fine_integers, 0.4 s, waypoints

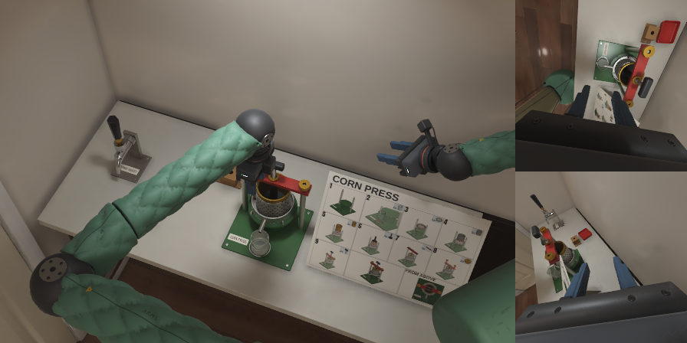R 752 -141 1138, 69 45 -56, 54 -84 -1, 44. L 710 217 1179, 1 -1 -100, 79 -61 1, 40. Base. Camera -146 403 2482, 56 -12 -82, -23 -97 -1
75228,-14098,113788,-24590,-7229,-12955,4395,71044,21678,117940,28110,13730,63,4009,0,0,0

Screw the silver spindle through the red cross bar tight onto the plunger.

75298,-14187,113724,-24584,-7215,-12946,4395,69941,22524,118363,28151,13723,0,4009,22,38,4
